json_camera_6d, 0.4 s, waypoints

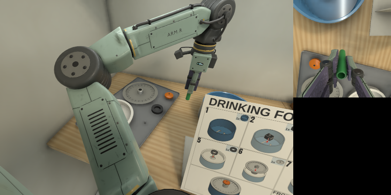R 175 -38 488, -1 75 66, -32 62 -72, 14. Base. Camera 468, 0 -75 -67
{"arm": {"position": [0.175, -0.038, 0.488], "rotation": [0.947, 0.221, -0.234, -0.321, 0.620, -0.716], "gripper": 0.014}, "base": [0.000, 0.000, 0.000]}

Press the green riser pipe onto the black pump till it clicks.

{"arm": {"position": [0.324, -0.014, 0.488], "rotation": [0.947, 0.218, -0.235, -0.320, 0.627, -0.710], "gripper": 0.000}, "base": [0.000, 0.000, 0.000]}
